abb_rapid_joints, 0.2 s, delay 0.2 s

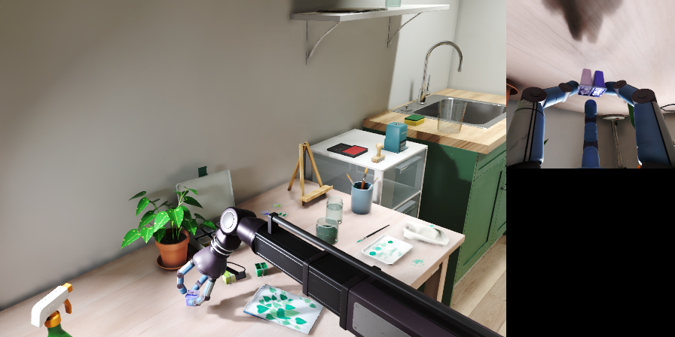R joints 6 84 142 29 -71 -120, 803 39 66, 37 42 -83, -38 88 28, 30, tips 0 -27 146, 22 15 146, -13 8 143. Torso joints 540. Camera -3 564 803, 67 -64 -38, -70 -72 -2
MoveAbsJ [5.6,84.2,142.2,28.7,-71.1,-119.5], vmax, fine, tool0;
g_MoveTo 30.0;
Set_thumb [0.0,-27.0,145.7];
Set_index [22.1,15.2,146.2];
Set_middle [-13.2,7.7,142.6];
Set_torso [540.2];

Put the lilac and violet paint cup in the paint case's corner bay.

MoveAbsJ [6.1,83.5,141.5,28.8,-71.2,-119.5], vmax, fine, tool0;
g_MoveTo 15.6;
Set_thumb [0.0,-18.9,143.0];
Set_index [15.1,3.2,142.2];
Set_middle [-13.0,7.7,142.7];
Set_torso [543.3];
